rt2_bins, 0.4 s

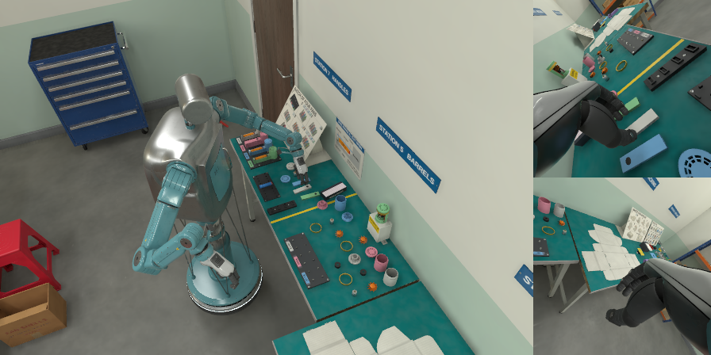R 288 -521 330, 1 0 -100, 91 -42 1, 38, tips 15 20 125, 21 73 125, 4 73 125. L 456 236 66, -1 0 -100, -56 83 0, 30, tips 15 -24 124, 21 -70 125, 4 -69 126. Base. Camera 628 -1171 1536, -17 68 -71, 98 17 -7

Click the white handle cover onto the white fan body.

0 128 128 128 128 128 128 154 128 128 128 128 128 128 128 128 128 132 123 120 128 128 128 175 128 128 128 128 128 128 128 128 128 128 128 128
